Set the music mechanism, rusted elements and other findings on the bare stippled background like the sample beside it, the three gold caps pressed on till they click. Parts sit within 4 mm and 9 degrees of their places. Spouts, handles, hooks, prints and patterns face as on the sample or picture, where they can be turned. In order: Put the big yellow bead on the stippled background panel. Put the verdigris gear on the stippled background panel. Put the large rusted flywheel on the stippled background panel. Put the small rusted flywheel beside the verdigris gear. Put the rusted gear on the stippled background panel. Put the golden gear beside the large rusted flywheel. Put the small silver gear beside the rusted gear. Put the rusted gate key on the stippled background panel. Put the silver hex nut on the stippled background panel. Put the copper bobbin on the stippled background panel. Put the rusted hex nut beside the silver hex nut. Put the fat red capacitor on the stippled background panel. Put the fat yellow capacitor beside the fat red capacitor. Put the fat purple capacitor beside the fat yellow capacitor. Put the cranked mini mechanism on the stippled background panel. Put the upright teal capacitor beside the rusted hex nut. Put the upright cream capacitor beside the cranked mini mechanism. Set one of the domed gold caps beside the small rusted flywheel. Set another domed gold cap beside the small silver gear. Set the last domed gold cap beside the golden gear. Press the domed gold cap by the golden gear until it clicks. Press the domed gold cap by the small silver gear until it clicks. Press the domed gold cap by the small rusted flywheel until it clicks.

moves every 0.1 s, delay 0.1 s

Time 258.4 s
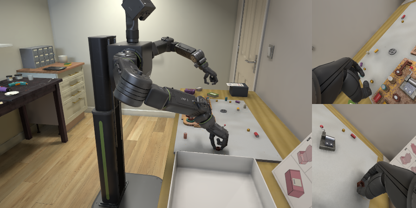C520 R564618440501600500598499482005t513527604i513552606m505536560r492534553l482533548e482545404 L588592584500600500405500532006t515474590i515447591m505464562r491466555l481466549e520534651

R498490502500502501500r500500498
R499482510500505500500m500500497r500500498l500500498
R500477522500508500500e514491502
R500476538500510500500i502488496m500500497r500500498l500500498
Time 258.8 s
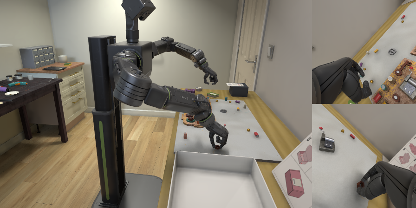C520 R563616441500600500598500480006t512526604i513551605m505537557r492533551l483533546e482544404 L588592584500600500405500532006t515474590i515447591m505464562r491466555l481466549e520534651

R500478551500510500500
R501482561500510500500
R501486566500509500500t501512497m500501498r500501498l500501499e562492527 Le501500499
R501489569500509500500e570484539
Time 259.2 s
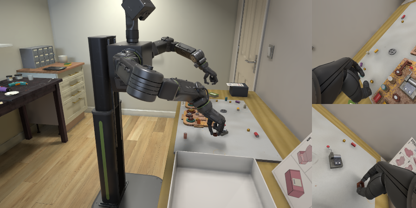C520 R564608456500600500595500469006t512526604i513551605m505537554r492533549l482533544e494542407 L588592584500600500405500532006t515474590i515447591m505464562r491466555l481466549e520534651

R500492569500508500500e572474550
R500494570500508500500e571467562
R500496569500508500500e565460571
R501497569500508500500t502513496r500501499l500501499e558462583
